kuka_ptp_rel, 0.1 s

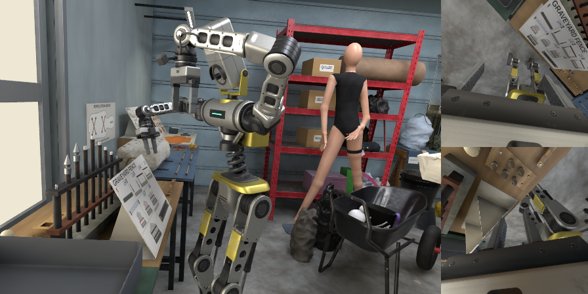R joints 79 100 -87 124 -69 80 92, 264 -341 258, -10 38 -92, -95 -31 -2, 32. L joints 145 44 -113 105 131 -98 56, 357 188 505, 0 0 -100, 0 -100 0, 110. Torso joints 465. Base. Camera 733 967 541, -55 -82 -17, -83 55 7

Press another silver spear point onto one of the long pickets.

R: PTP_REL {A1 -0.01, A2 0.71, A3 -4.71, A4 -0.64, A5 -2.68, A6 -2.81, A7 -3.70}
L: PTP_REL {A1 -0.11, A2 0.17, A3 -0.10, A4 0.43, A5 -0.17, A6 0.31, A7 0.14}
SET_torso({t1 2.4})
